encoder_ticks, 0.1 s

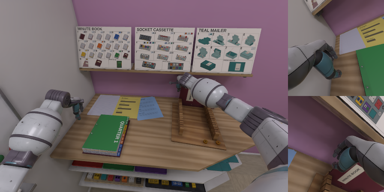R joints 56 57 -42 68 21 -49 58, 841 -710 183, 28 -21 -94, 74 -57 35, 19, tips 21 38 153, 34 78 154, 9 78 154. L joints 60 14 -37 72 25 -69 19, 896 65 157, 6 -2 -100, -98 20 -6, 52, tips 21 -22 153, 30 -94 154, 6 -94 154. Torso joints 556. Base. Head -26 34. Camera 126 -38 735, 75 -36 -56, -44 -90 0
2683,2692,1566,2826,2282,1491,2706,19,21,38,153,34,78,154,9,78,154,2726,2210,1629,2869,2334,1263,2267,52,21,-22,153,30,-94,154,6,-94,154,556,0,0,2048,1753,2434

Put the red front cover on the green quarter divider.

2666,2716,1574,2832,2300,1509,2700,20,21,38,153,34,78,154,9,79,154,2726,2210,1629,2870,2334,1263,2268,52,21,-22,153,30,-94,154,6,-94,154,556,0,0,2048,1754,2435
